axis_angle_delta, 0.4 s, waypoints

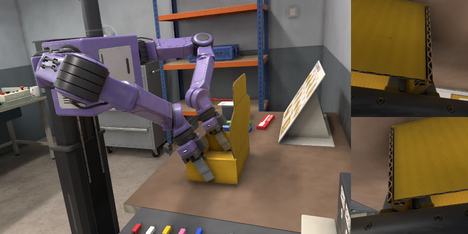R 481 -119 28, 50 1 -86, -1 100 0, 14. L 481 117 27, 50 1 -87, -1 100 0, 14. Base. Camera 729 -882 443, -39 88 -27, 92 38 -9

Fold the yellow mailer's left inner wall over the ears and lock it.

right position: 0.0 0.0 -0.2; rotation: -0.77 -0.21 -0.60 0.6; gripper: 5.2
left position: -0.1 -0.1 0.1; rotation: 0.16 0.00 -0.99 0.4; gripper: 5.2
base: 0.0 0.0 0.0
